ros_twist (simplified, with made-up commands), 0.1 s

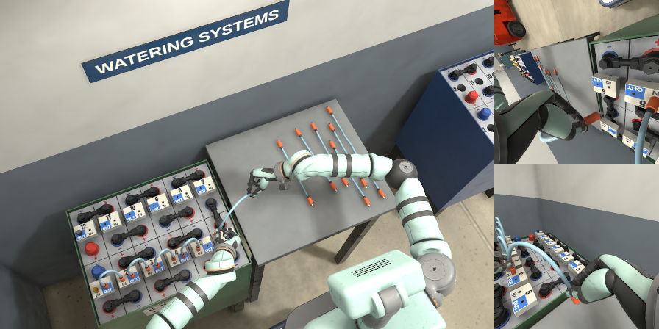R 544 63 1004, -28 54 -80, 90 43 -2, 0, tips 12 32 105, 13 47 106, 5 37 52. L 475 204 1002, 88 15 -45, 6 91 40, 0, tips 13 -32 104, 14 -48 106, 5 -38 52. Base. Camera 34 356 2394, 39 -21 -90, -43 -90 2

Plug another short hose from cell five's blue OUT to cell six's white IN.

right_twist: {linear: {x: -0.073, y: 0.122, z: -0.013}, angular: {x: 0.34, y: 0.17, z: -0.37}}
right_gripper: {position: 0.000}
right_thumb: {thumb_x: 0.000, thumb_y: 0.000, thumb_z: 0.000}
right_index: {index_x: 0.000, index_y: 0.000, index_z: 0.000}
right_middle: {middle_x: 0.000, middle_y: 0.000, middle_z: 0.000}
left_twist: {linear: {x: 0.001, y: 0.055, z: -0.004}, angular: {x: -0.33, y: -0.33, z: 0.07}}
left_gripper: {position: 0.000}
left_thumb: {thumb_x: -0.020, thumb_y: 0.062, thumb_z: 0.041}
left_index: {index_x: -0.020, index_y: -0.049, index_z: 0.050}
left_middle: {middle_x: 0.000, middle_y: 0.000, middle_z: 0.000}
cmd_vel: {linear: {x: 0.000, y: 0.000}, angular: {z: 0.00}}
